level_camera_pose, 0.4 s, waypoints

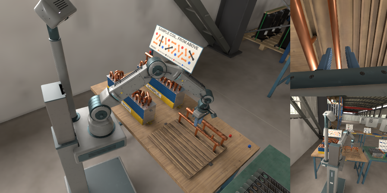R 397 973 926, -1 100 0, -79 -1 -62, 30. Base. Camera 1097, 4 64 77, 100 -6 0
R599743481499600500421499438030 B500500500

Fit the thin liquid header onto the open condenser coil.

R602752481499600500421499438030
